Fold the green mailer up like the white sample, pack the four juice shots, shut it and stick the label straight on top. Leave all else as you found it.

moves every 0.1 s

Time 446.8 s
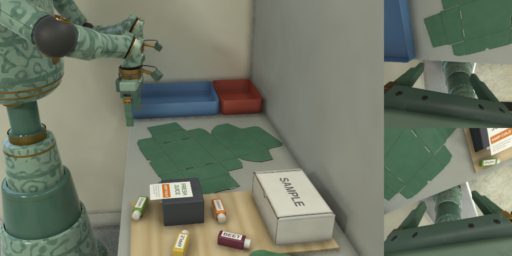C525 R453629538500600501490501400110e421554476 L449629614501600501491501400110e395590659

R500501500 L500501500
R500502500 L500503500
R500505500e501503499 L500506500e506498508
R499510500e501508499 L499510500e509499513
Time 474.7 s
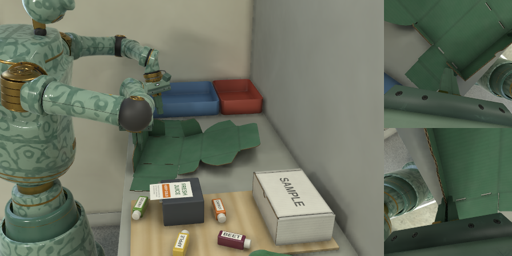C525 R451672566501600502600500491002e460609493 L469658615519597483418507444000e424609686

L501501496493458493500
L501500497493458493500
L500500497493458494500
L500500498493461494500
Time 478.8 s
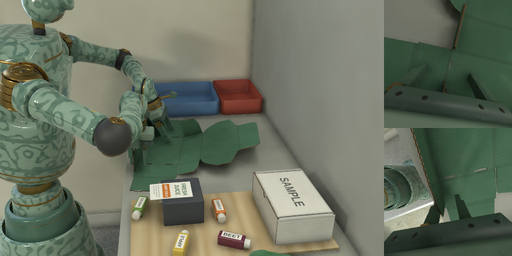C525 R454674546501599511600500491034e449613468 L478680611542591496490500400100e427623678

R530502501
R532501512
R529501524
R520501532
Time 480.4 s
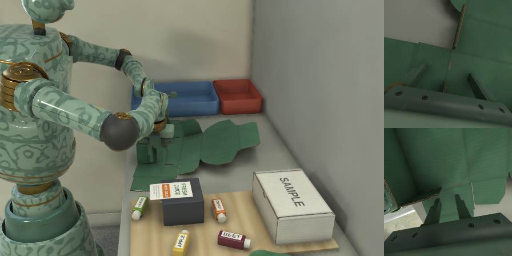C525 R470674549501599512600500491033e452612474 L478680611542591496490500400100e427623678

R534502468509500500500
R544502472512500499500
R548502474514500499500
R546502476514500499500
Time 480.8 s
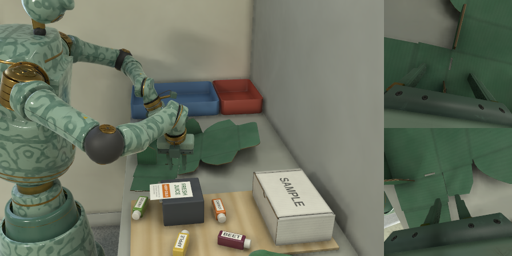C525 R488674536502595530600501491033e445615462 L478680611542591496490500400100e427623678

R541502478513500499500
R530502485509500499500
R514502493505500499500
R504501500
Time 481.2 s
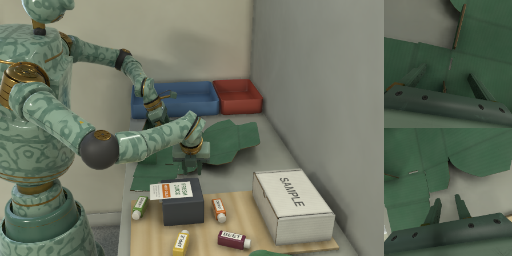C525 R498675530503591540600500491033e442617460 L478680611542591496490500400100e427623678

hold
hold
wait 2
R500502501
R500502502
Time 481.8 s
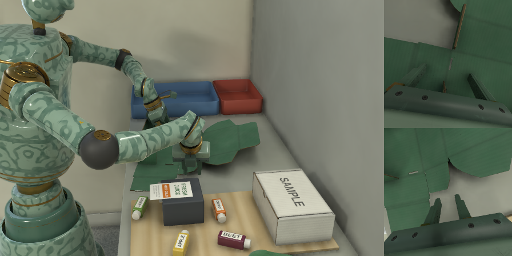C525 R498675530504591540600500491033e442617460 L478680611542591496490500400100e427623678

hold
hold
hold
R502513504499500500466
R503522508498500500500
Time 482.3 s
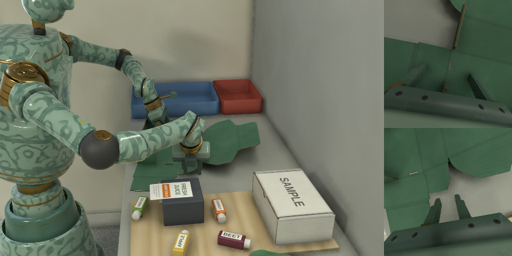C525 R498676531504592540600500491032e442618461 L478680611542591496490500400100e427623678

R503519511
R502508511
R501503509
R500500508
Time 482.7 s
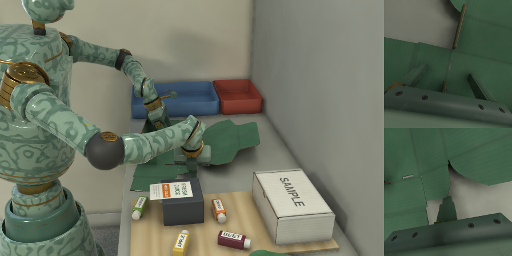C525 R499681535504592539600500491000e444621465 L478680611542591496490500400100e427623678

R497491507
R493482511500500500500
R487475520498500499500
R481474530496501497500
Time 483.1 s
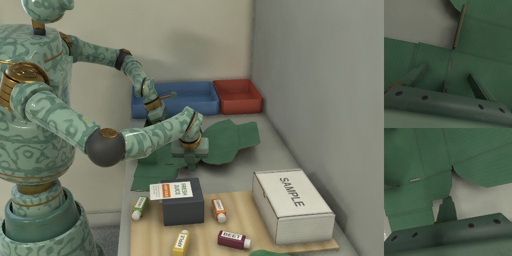C525 R497673538505593536599498490000e445617464 L478680611542591496491500400100e427623678

R478482540493502494500
R482490542489503490500 L500510500
R486501543487503489500
R491510543486503489500
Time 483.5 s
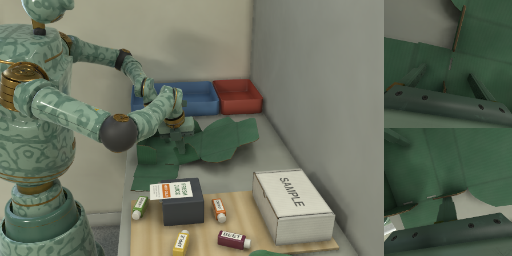C525 R489668555517596522598485488000e453613476 L478680611542591496491500400100e427623678

R500521537488502492500
R507527528491501495500
R508525515
R505515505
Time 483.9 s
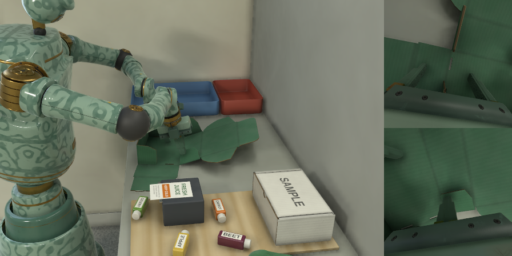C525 R491677567525596508596476489000e458616493 L478680611542591496491500400100e427623678

R498495494
R493477484504499501500
R498473466511498507500
R505479452516498512500
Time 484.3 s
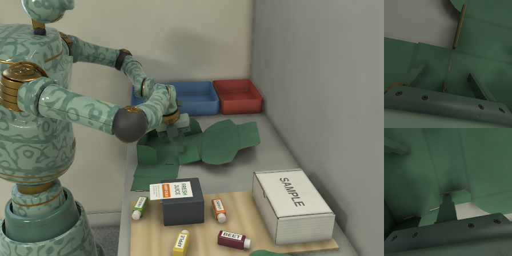C525 R489670561522596515597479488000e456613483 L478680611542591496491500400100e427623678

R511486456513498510500
R513491471
R509497486
hold
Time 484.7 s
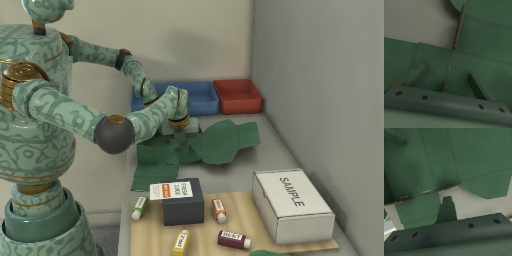C525 R493666547514595527599489488000e450612469 L478680611542591496491500400100e427623678

hold
hold
hold
R520500500506498496500
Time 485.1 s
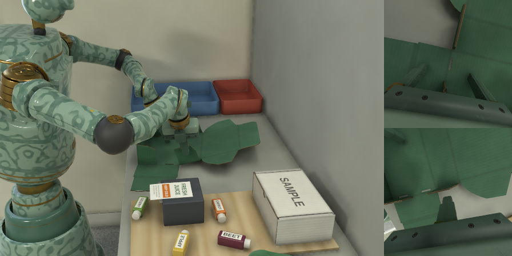C525 R493666547514595527599489488000e450612469 L478680611542591496491500400100e427623678

R539499500512496492500
R552498499516494490500
R557497499518493488500
R559497498519494487500
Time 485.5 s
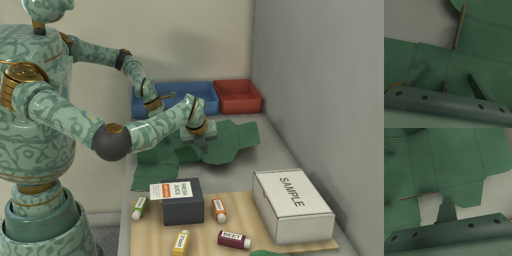C525 R512664546523585547597478493000e448618469 L478680611542591496491500400100e427623678

R559496498519494487500
R558497500518494487500
R554501504517495488500
R541511514512497492500
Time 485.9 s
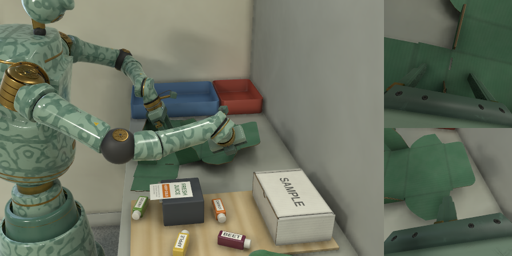C525 R535663545531566569592462494000e451625480 L478680611542591496491500400100e427623678

R527520523506499496500
R517522528
R512517527
R504500518
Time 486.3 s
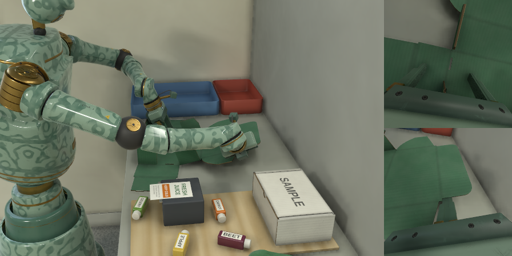C525 R544670555533561572591460493000e456624500 L479680611542591497491500400100e427623678

R495483511
R486467505500500501500e497496462
R478458505500500503500e498489458
R471457506500500505500e497485461
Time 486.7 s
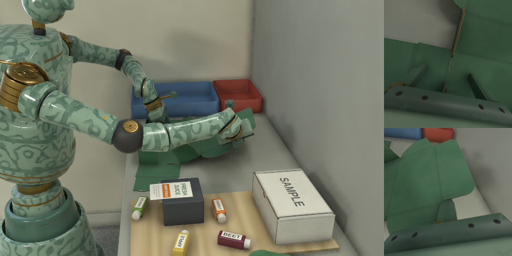C525 R539657557533562572592461492000e455623488 L479680611542591497492500400100e427623678

R465459506501500506500e496483465
R460463507501499506500
R456467508501499506500
R453472509501499506500
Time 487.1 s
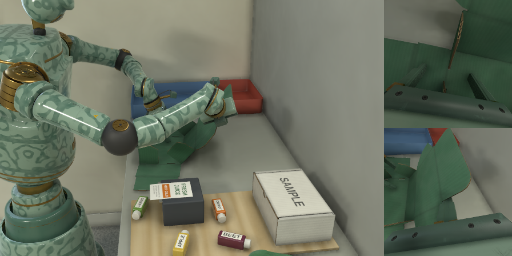C525 R523640559528563572594468491000e452616474 L479680611542591497492500400100e427623678

R450476510500499506500
R446482510500499505500
R444486510500499504500
R442491508501499503500
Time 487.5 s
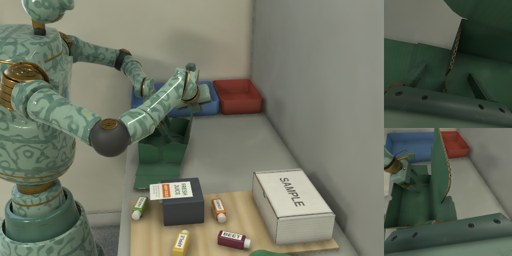C525 R502631562524565573596474491000e447612465 L479680611543590496492499400100e427623679

R445496507
R463500505
hold
hold
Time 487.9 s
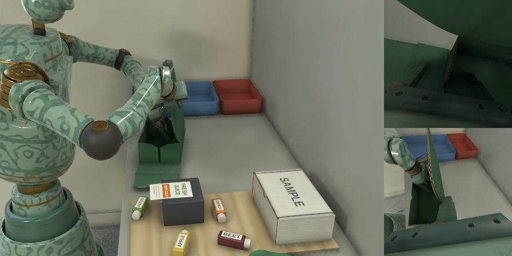C525 R487630564523564573596475492000e444611460 L479680611543590495491499400100e426623679

R500501502
R500501502 L499511500501501501460
R504501502 L499509500502501501460
R508501501 L499506500502500501460
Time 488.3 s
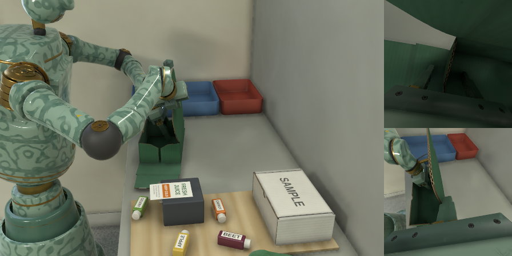C525 R487630564523564573597475492000e444611460 L479680611542591495491499400060e427623679

R507501501 L500505500501499501460
L500504501501499500460
hold
L500504500500501499500
